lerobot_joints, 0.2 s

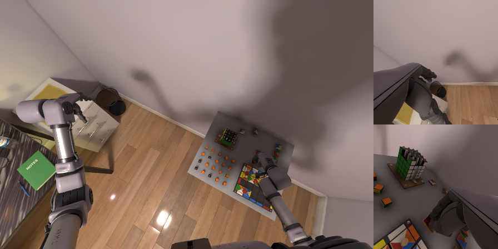R joints -35 25 96 1 -26 35, 262 -436 59, 0 1 -100, 97 -25 0, 4, tips 15 35 124, 21 54 126, 5 54 125, -11 40 61, -27 37 55. L joints 25 25 93 25 -81 1, 593 424 338, 0 0 -100, -100 0 0, 96, tips 15 12 123, 26 -105 124, 5 -106 125, -16 -106 122, -40 -102 103. Torso joints 719. Base. Camera 215 -8 946, 36 -5 -93, -14 -99 0
{"right_j1.pos": -35.0, "right_j2.pos": 25.5, "right_j3.pos": 96.0, "right_j4.pos": 1.2, "right_j5.pos": -26.4, "right_j6.pos": 34.8, "right_grip.pos": 4, "right_thumb_x.pos": 14.6, "right_thumb_y.pos": 34.8, "right_thumb_z.pos": 124.5, "right_index_x.pos": 21.0, "right_index_y.pos": 53.8, "right_index_z.pos": 125.8, "right_middle_x.pos": 5.0, "right_middle_y.pos": 54.1, "right_middle_z.pos": 125.4, "right_ring_x.pos": -11.4, "right_ring_y.pos": 40.2, "right_ring_z.pos": 60.6, "right_little_x.pos": -27.1, "right_little_y.pos": 37.4, "right_little_z.pos": 54.9, "left_j1.pos": 25.3, "left_j2.pos": 25.3, "left_j3.pos": 92.5, "left_j4.pos": 25.1, "left_j5.pos": -80.6, "left_j6.pos": 1.1, "left_grip.pos": 100, "left_thumb_x.pos": 15.0, "left_thumb_y.pos": 12.0, "left_thumb_z.pos": 123.1, "left_index_x.pos": 25.9, "left_index_y.pos": -105.4, "left_index_z.pos": 124.4, "left_middle_x.pos": 5.0, "left_middle_y.pos": -106.2, "left_middle_z.pos": 125.3, "left_ring_x.pos": -16.1, "left_ring_y.pos": -106.4, "left_ring_z.pos": 121.7, "left_little_x.pos": -39.7, "left_little_y.pos": -102.0, "left_little_z.pos": 103.2, "t1.pos": 718.9, "forward.pos": 0.0, "left.pos": 0.0, "turn_left.pos": 0.0}

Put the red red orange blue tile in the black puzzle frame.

{"right_j1.pos": -39.8, "right_j2.pos": 23.0, "right_j3.pos": 96.7, "right_j4.pos": -21.2, "right_j5.pos": -31.6, "right_j6.pos": 68.7, "right_grip.pos": 0, "right_thumb_x.pos": 15.7, "right_thumb_y.pos": 43.4, "right_thumb_z.pos": 122.2, "right_index_x.pos": 20.5, "right_index_y.pos": 48.8, "right_index_z.pos": 123.8, "right_middle_x.pos": 5.0, "right_middle_y.pos": 50.3, "right_middle_z.pos": 123.4, "right_ring_x.pos": -11.4, "right_ring_y.pos": 40.7, "right_ring_z.pos": 58.0, "right_little_x.pos": -27.1, "right_little_y.pos": 37.9, "right_little_z.pos": 53.3, "left_j1.pos": 25.3, "left_j2.pos": 25.3, "left_j3.pos": 92.5, "left_j4.pos": 25.0, "left_j5.pos": -80.6, "left_j6.pos": 1.1, "left_grip.pos": 100, "left_thumb_x.pos": 15.0, "left_thumb_y.pos": 12.0, "left_thumb_z.pos": 123.1, "left_index_x.pos": 25.9, "left_index_y.pos": -105.4, "left_index_z.pos": 124.4, "left_middle_x.pos": 5.0, "left_middle_y.pos": -106.2, "left_middle_z.pos": 125.3, "left_ring_x.pos": -16.1, "left_ring_y.pos": -106.4, "left_ring_z.pos": 121.7, "left_little_x.pos": -39.7, "left_little_y.pos": -102.0, "left_little_z.pos": 103.2, "t1.pos": 718.9, "forward.pos": 0.0, "left.pos": 0.0, "turn_left.pos": 0.0}
